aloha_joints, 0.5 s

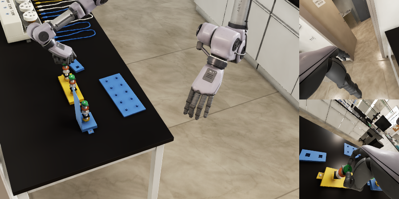R joints 22 25 48 44 -104 -147, 354 -446 127, 1 0 -100, -63 77 -1, 10, tips 15 28 108, 22 62 109, 5 44 70, -11 40 62, -27 38 56. L joints 13 7 122 7 -98 4, 494 297 420, 0 0 -100, -100 0 0, 96, tips 15 12 123, 26 -105 124, 5 -106 125, -16 -106 122, -40 -102 103. Torso joints 718. Base. Camera 1338 602 1285, -62 -36 -70, -55 84 5
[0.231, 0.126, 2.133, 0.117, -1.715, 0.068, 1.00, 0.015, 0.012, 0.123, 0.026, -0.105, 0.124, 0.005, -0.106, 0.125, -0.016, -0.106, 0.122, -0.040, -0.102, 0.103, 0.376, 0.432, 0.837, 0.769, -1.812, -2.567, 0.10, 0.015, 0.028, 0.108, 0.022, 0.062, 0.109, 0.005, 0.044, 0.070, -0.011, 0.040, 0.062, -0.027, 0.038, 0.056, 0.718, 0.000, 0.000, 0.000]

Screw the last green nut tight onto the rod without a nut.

[0.232, 0.127, 2.133, 0.117, -1.715, 0.068, 1.00, 0.015, 0.012, 0.123, 0.026, -0.105, 0.124, 0.005, -0.106, 0.125, -0.016, -0.106, 0.122, -0.040, -0.102, 0.103, 0.014, 0.634, 1.226, 1.323, -1.279, -1.625, 0.00, 0.016, 0.034, 0.106, 0.021, 0.055, 0.107, 0.005, 0.044, 0.066, -0.011, 0.041, 0.058, -0.027, 0.039, 0.053, 0.718, 0.000, 0.000, 0.000]
